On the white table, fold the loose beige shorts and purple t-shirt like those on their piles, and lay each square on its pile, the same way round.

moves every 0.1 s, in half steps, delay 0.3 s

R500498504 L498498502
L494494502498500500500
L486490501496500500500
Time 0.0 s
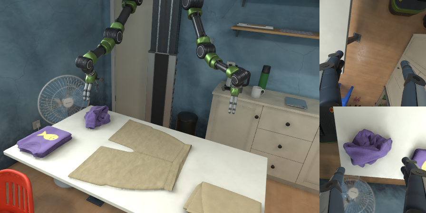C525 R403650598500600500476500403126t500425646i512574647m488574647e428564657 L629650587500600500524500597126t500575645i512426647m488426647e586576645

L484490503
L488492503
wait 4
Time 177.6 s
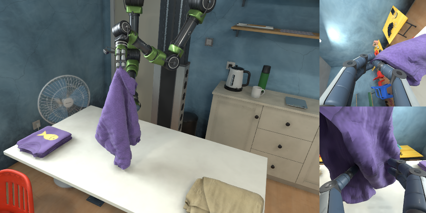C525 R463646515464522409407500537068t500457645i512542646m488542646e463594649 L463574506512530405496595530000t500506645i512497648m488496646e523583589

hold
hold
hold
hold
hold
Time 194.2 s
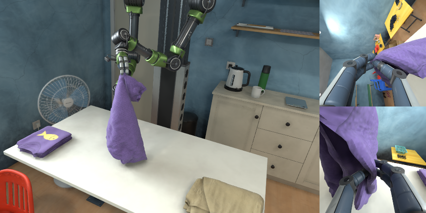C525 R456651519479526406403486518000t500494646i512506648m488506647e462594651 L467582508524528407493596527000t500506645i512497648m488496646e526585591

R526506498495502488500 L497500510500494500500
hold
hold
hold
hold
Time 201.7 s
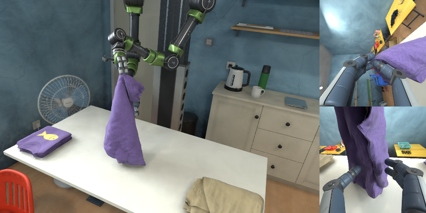C525 R466649528480524405402500521052t500465646i512534647m488534647e463594660 L466582511530528409492596526000t500506645i512497648m488496646e523583591

R494504494496506500500t500502500i500497500m500497500
R492502495t500507498i500495499m500495499
R494502494498504502500t500499500i500499500m500499500
R496500496498504502500
R498500498t500497501
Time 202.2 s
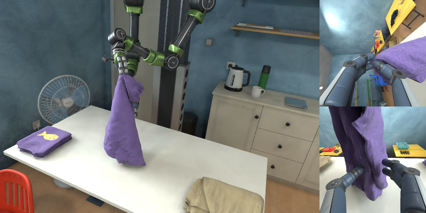C525 R464650526477522405403501524039t500472645i512528647m488528647e463594658 L466582510530528409492596526000t500506645i512497648m488496646e523583591

Ri500501500
hold
hold
R502492502t500505500i500495500m500495500
R502484504i500495500
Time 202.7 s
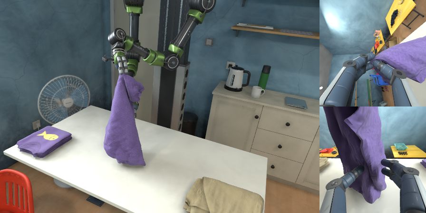C525 R463651526475521406403500526039t500471646i512528646m488527646e463594657 L466582511530528409492596526000t500506645i512497648m488496646e523583591

R502478504t500505500
R502478504t500505500i500495500m500495500
R502480504t500505500m500495500
R500484504t500505500i500496500
Rt500505500i500496500m500495500
R500494502t500505500i500496500m500495500
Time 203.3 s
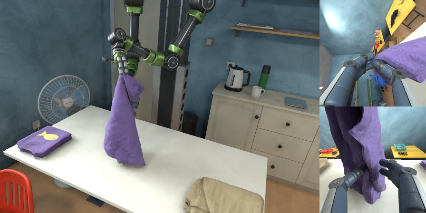C525 R463648526475521406403500526026t500478646i512522646m488521646e463594659 L466582511530528409492596526000t500506645i512497648m488496646e523583591

Rt500505500i500496500
Rt500505500i500495500m500495500
R500496502t500505500m500495500
Rt500505500i500495500m500495500
Rt500505500i500495500m500495500
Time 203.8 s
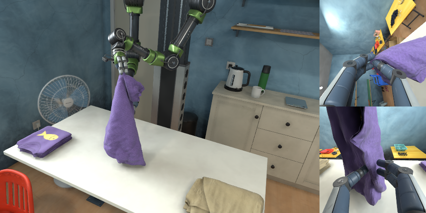C525 R463646526475521406403500526013t500485646i512516646m488515646e463594660 L466582510530528409492596526000t500506645i512497648m488496646e523583591

Rt500505500i500495500m500495500
R500498500t500505500i500495500m500495500
Rt500505500i500495500m500495500
Rt500506500i500495500m500494500
Ri500494499m500493499
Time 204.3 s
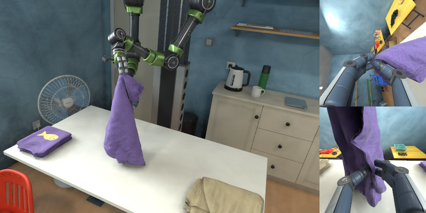C525 R463646526475521406403500526000t500492646i512509647m488508647e463594660 L466582511530528409492596526000t500506645i512497648m488496646e523583591

Rt500502498i500493499
Rt500509496i500494497m500492496
Rt500519490i500487493m500485492
Rt500528484i500480489m500479488
Rt500530481i500477488m500476487
hold
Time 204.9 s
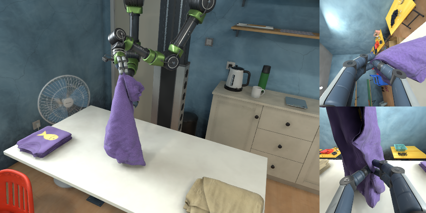C525 R462646526475521406403500526000t500493647i512506648m488506648e463594660 L466582511530528409492596526000t500506645i512497648m488496646e523583591

hold
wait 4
R498498502500498502500 L502498500
R494496500500498504500 L504498498498502500500
R486492501503498508500 L506498496500504500500
R482490499505498512500 L508496495500506500500
